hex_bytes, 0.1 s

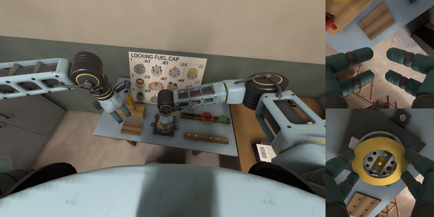R 12 581 242, 0 100 0, 37 0 -93, 66, tips 18 -41 131, 19 41 132, -19 40 131, -19 -40 131. L -179 409 214, 0 100 0, 71 0 -71, 15, tips 19 16 109, 19 -16 109, -19 -15 109, -19 16 109. Base. Head 0 60. Camera 635, 0 87 50, 100 0 0

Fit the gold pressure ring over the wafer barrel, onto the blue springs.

7F38028118008008008C2800800800800800800800800800800800800800800800800800800DDB800800800800800800800800800800800800800800800800800
